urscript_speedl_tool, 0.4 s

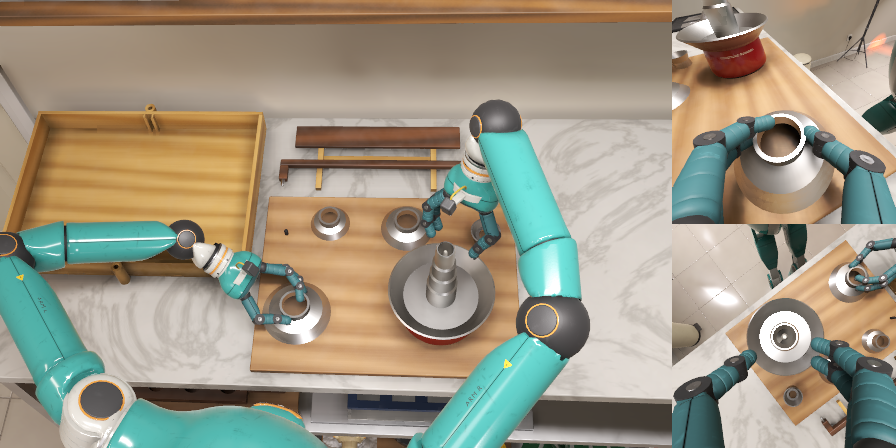R 119 1162 641, -21 94 -27, -79 0 61, 59, tips 0 -39 145, 12 37 146, -12 38 146. L -172 1366 621, 78 53 -34, -47 13 -87, 39, tips 0 29 144, 12 -18 143, -12 -38 147. Base. Camera 2282, -6 86 50, 100 7 0

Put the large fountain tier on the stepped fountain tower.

speedl(in_tool([-0.030, -0.021, -0.026, 0.00, 0.00, 0.00]), a=5) # right
rq_move(118) # right
set_thumb([0.000, -0.009, 0.000]) # right
set_index([0.000, 0.012, 0.000]) # right
set_middle([0.000, 0.009, 0.000]) # right
speedl(in_tool([0.018, -0.003, -0.012, 0.00, 0.00, 0.00]), a=5) # left
rq_move(192) # left
set_thumb([0.000, 0.033, 0.009]) # left
set_index([0.000, -0.026, 0.004]) # left
set_middle([0.000, -0.027, 0.006]) # left
set_base([0.000, 0.000, 0.000])
